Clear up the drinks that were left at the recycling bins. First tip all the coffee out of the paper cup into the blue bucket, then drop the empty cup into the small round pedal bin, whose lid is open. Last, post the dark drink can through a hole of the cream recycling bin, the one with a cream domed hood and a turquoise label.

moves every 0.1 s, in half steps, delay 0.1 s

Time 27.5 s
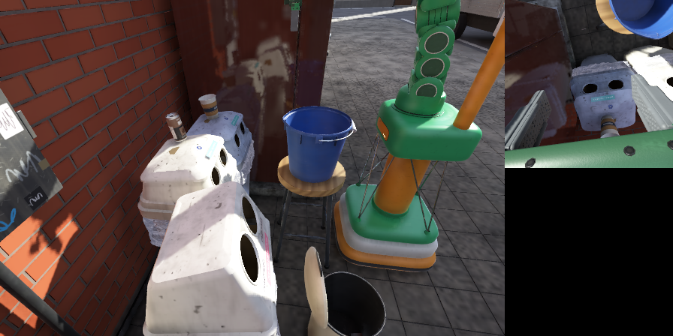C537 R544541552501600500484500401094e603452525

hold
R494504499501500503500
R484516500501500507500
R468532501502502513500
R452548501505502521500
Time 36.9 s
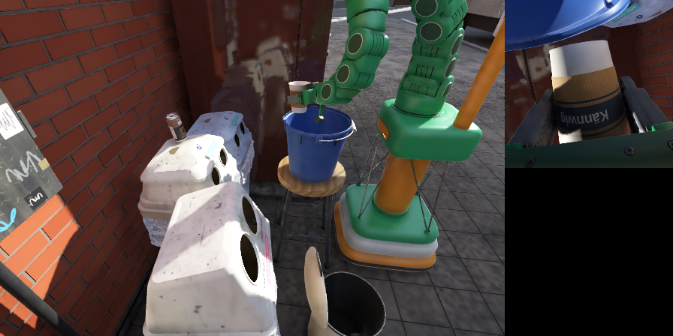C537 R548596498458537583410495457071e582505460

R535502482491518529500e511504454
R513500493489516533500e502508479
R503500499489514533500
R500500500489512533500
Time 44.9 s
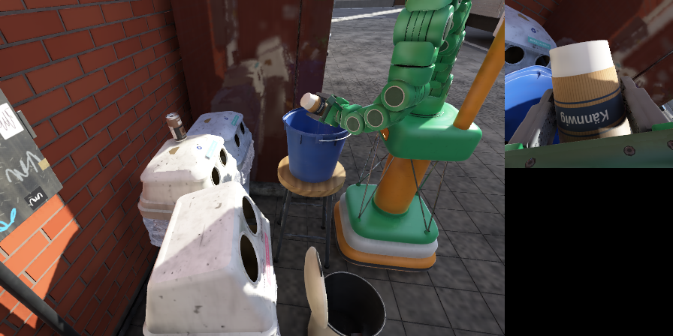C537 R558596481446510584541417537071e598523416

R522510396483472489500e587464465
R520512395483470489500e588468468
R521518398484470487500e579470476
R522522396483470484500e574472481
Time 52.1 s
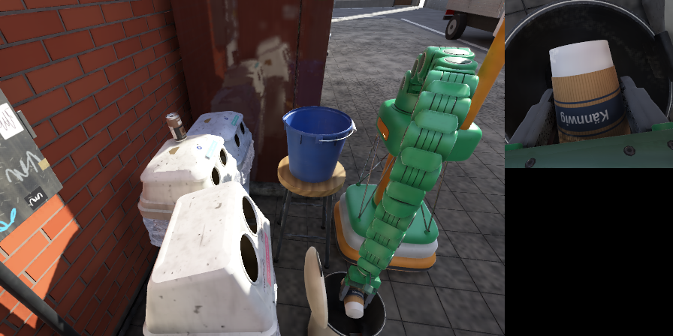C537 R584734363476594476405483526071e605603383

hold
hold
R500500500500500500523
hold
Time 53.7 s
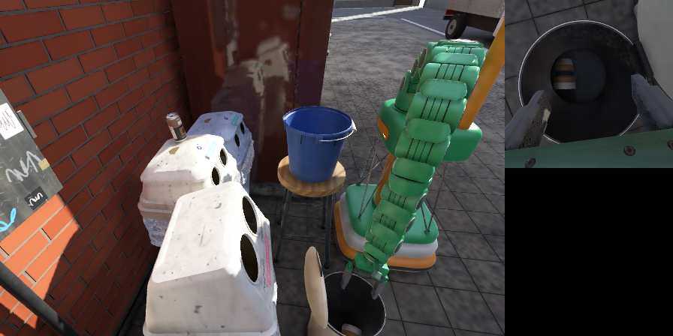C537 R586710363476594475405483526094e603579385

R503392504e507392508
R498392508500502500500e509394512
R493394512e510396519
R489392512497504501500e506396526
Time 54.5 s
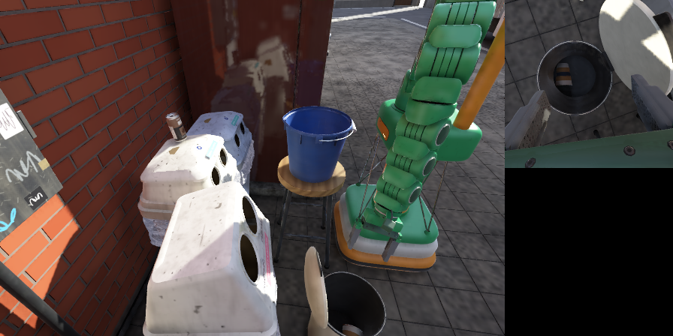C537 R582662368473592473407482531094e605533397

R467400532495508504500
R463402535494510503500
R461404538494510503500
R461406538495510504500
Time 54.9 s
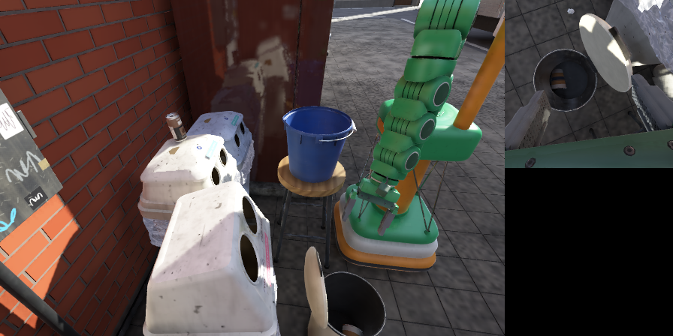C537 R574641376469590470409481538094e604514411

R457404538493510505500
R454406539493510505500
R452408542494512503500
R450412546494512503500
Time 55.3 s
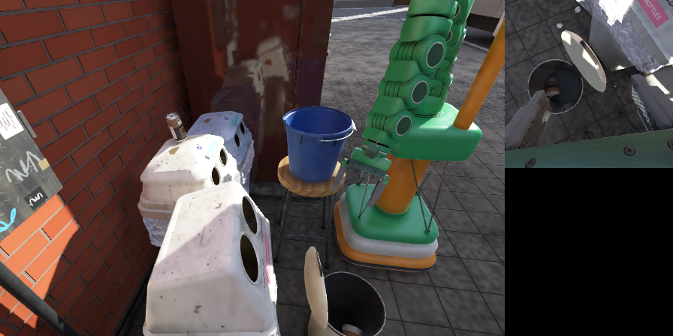C537 R566623383464587467413481545094e604501422

R447418548494512503500
R440422552494512503500
R436428556494512503500
R432438559494512503500
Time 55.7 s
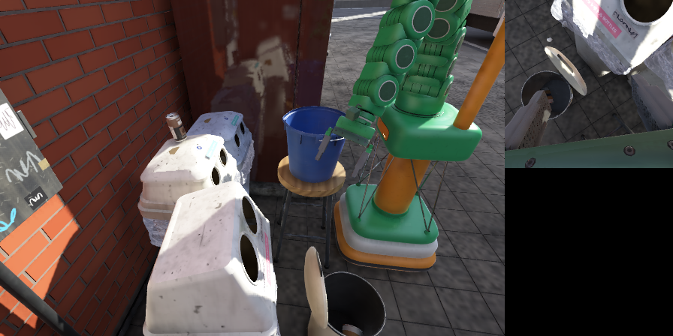C537 R552603395458584466418482554094e603486441

R427442559492514502500
R422448560492514502500
R419456561495514502500
R417466565495514502500
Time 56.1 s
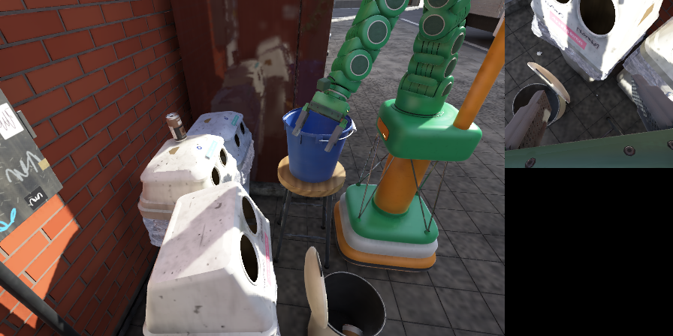C537 R537592407454582465424484562094e599481452

R417476565493514501500
R414484567494516499500
R412488566496516500500
R413492564495514502500
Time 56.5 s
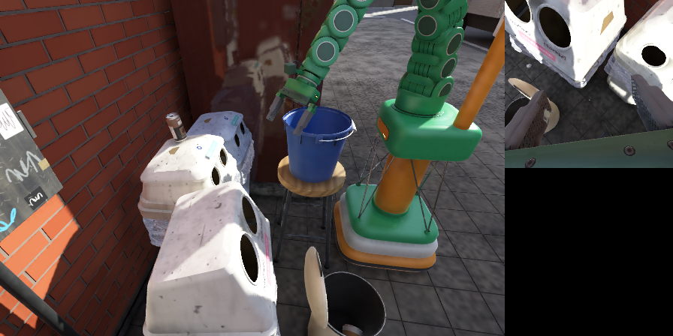C537 R516587423451581467432488572094e587480466

R416498564494514499500e446516555
R412500566494514499500e443520551
R410500565495514502500e447520544
R413500564496514500500
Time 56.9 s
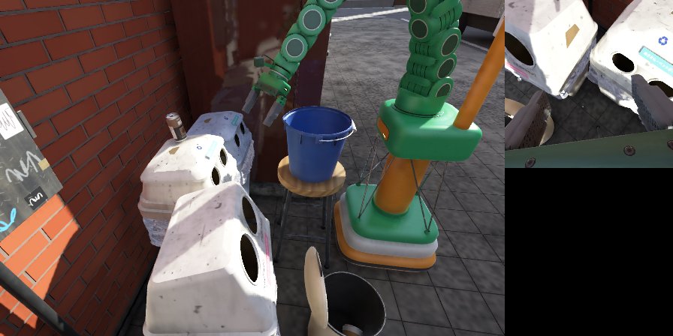C537 R496587438448579469440492579094e575484477

R414500563494514499500
R414502563494514499500
R413500564494514499500
R414498563495514502500
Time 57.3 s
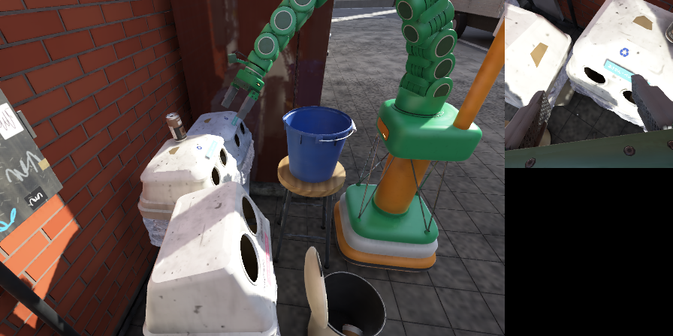C537 R477588452447579471448497586094e563490485

R413500564495514502500
R413500564494514499500
R414500563494514499500
R412500562493514501500
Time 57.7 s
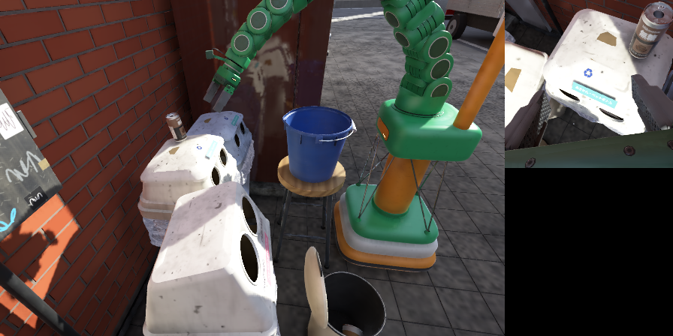C537 R457588467444579473458501591094e551497492

R412498562495514502500
R420502557496514500500
R430500551496512500500
R446500537495508502500
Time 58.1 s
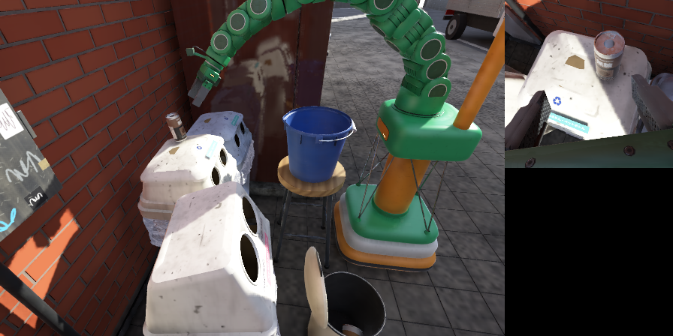C537 R440589480443578476467505594094e540506498

R464498521496504503500
R483502507499502502500
hold
hold
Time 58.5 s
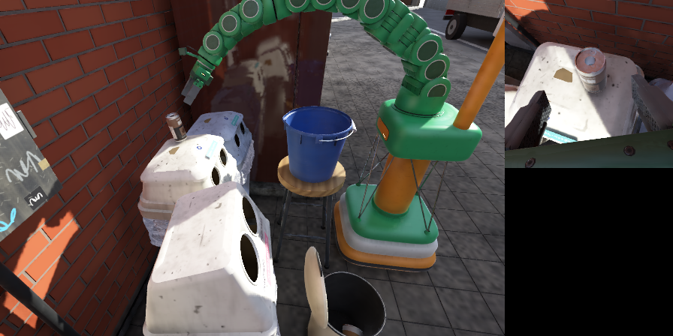C537 R435589483442578476469506595094e537510500

hold
hold
hold
hold
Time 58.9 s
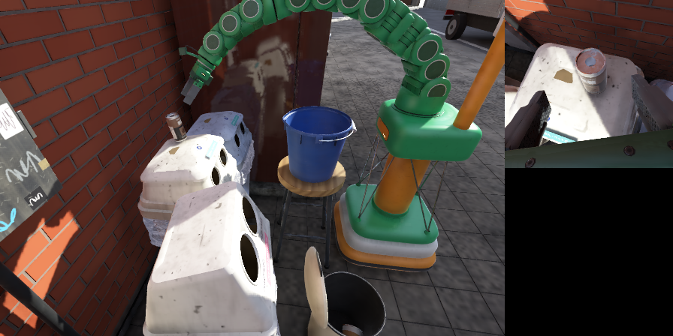C537 R434588483441577476469506595094e537510500

R501498498
hold
hold
hold
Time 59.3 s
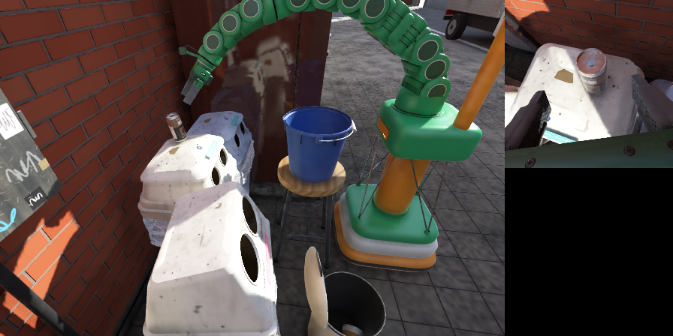C537 R435588483441577476469506595094e537509500

hold
hold
hold
hold
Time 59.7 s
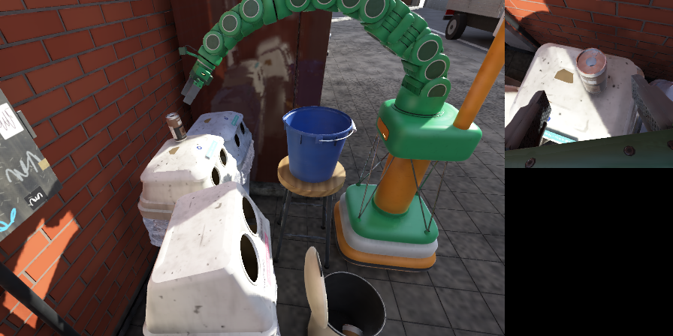C537 R435588483441577476469506595094e537509500

hold
hold
hold
hold
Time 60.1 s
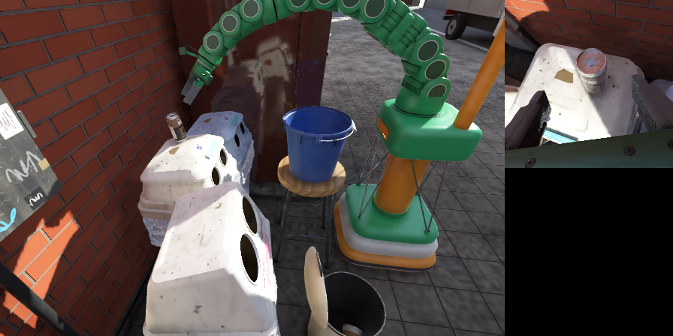C537 R435588483441577476469506595094e537509500

hold
hold
hold
hold
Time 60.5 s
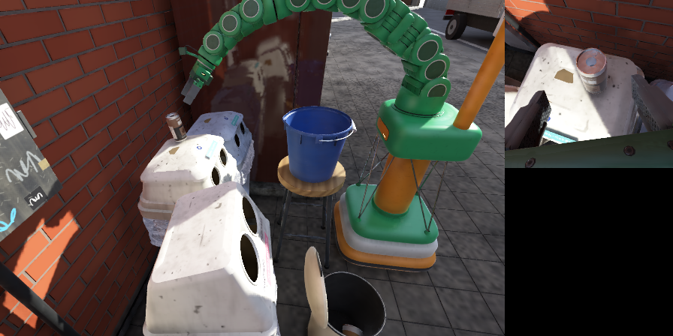C537 R435588483441577476469506595094e537509500

hold
hold
hold
hold
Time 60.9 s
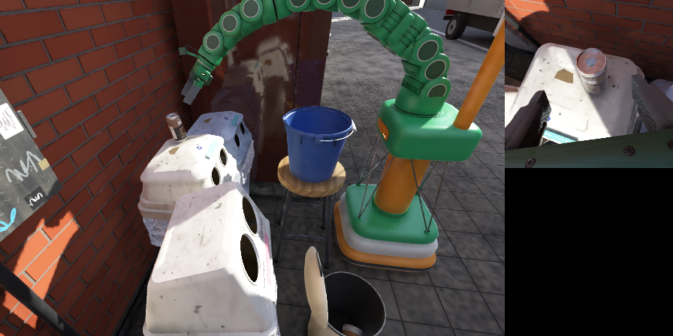C537 R435588483441577476469506595094e537509500

hold
hold
hold
hold
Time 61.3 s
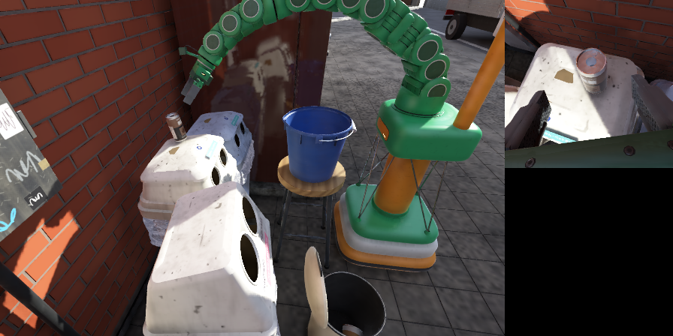C537 R435588483441577476469506595094e537509500

hold
hold
hold
hold
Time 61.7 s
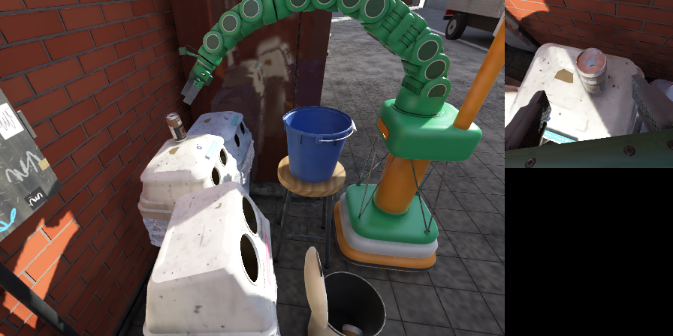C537 R435588483441577476469506595094e537509500

hold
hold
hold
hold
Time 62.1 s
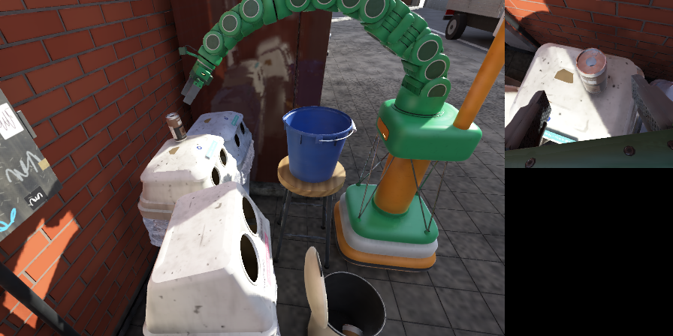C537 R435588483441577476469506595094e537509500

hold
hold
hold
hold
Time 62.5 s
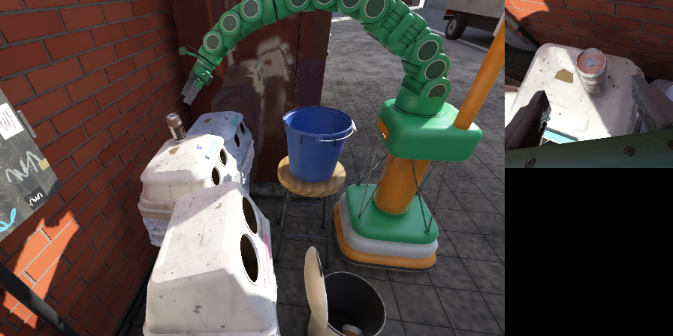C537 R435588483441577476469506595094e537509500

hold
hold
hold
hold
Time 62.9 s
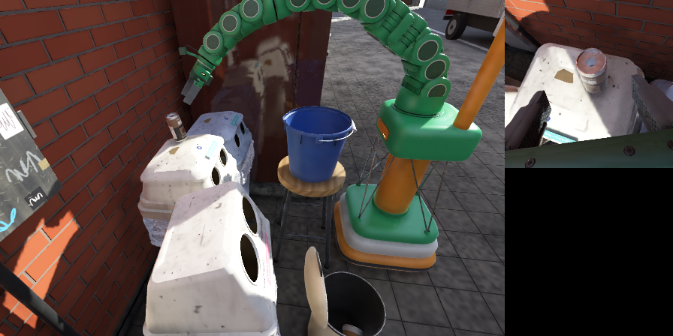C537 R435588483441577476469506595094e537509500

hold
hold
hold
hold
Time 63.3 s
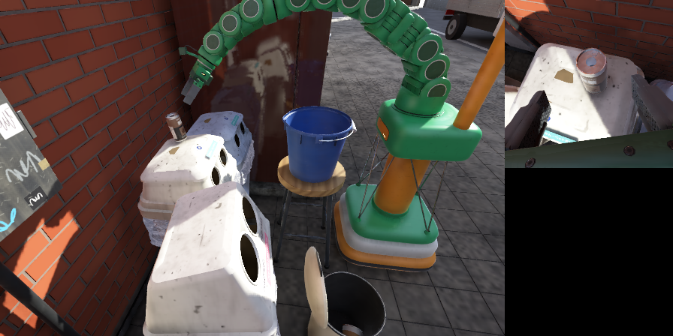C537 R435588483441577476469506595094e537509500

hold
hold
hold
hold
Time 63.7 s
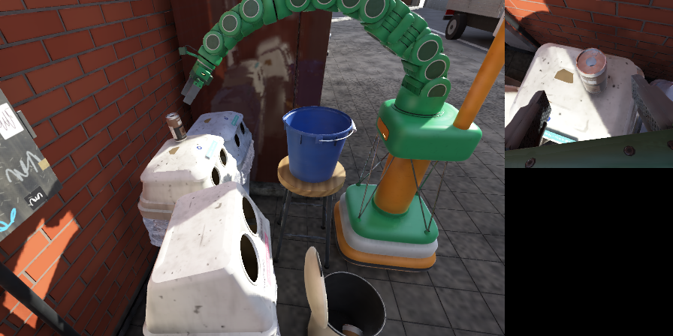C537 R435588483441577476469506595094e537509500

hold
hold
hold
hold
